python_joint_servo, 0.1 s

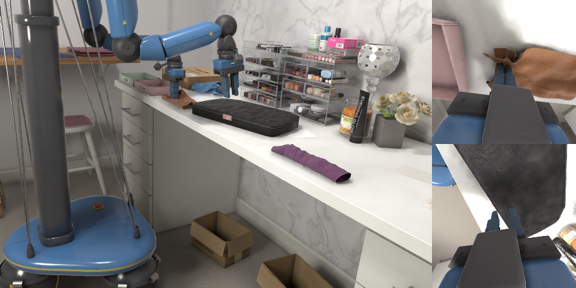R joints 18 -2 112 3 -101 -108, 438 -323 862, 17 0 -99, 99 1 17, 25. L joints -18 1 92 0 -93 18, 425 101 765, 0 0 -100, 0 -100 0, 6. Torso joints 707. Base. Camera -310 -1421 1126, 51 80 -32, 85 -52 6
right.servo_j([0.322, -0.028, 1.950, 0.055, -1.758, -1.886])
right.gripper.move(0.025)
left.servo_j([-0.319, 0.021, 1.598, 0.002, -1.618, 0.316])
left.gripper.move(0.006)
torso.move(0.707)
base.move(0.000, 0.000, 0.000)

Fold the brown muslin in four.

right.servo_j([0.321, -0.027, 1.950, 0.054, -1.759, -1.885])
left.servo_j([-0.318, 0.021, 1.589, 0.003, -1.613, 0.314])
